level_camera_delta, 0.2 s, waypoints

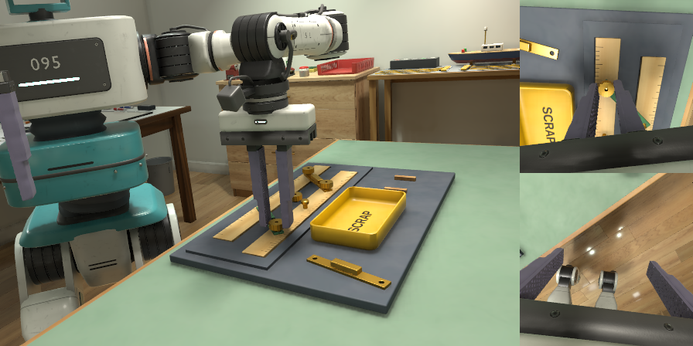R -346 137 446, 0 100 0, -96 0 -29, 128. L -1 261 604, 0 100 1, -94 0 35, 24. Base. Camera 307, -3 30 95, 100 10 0

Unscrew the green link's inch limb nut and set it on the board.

R501499499 L500500499499391500476 B500500500
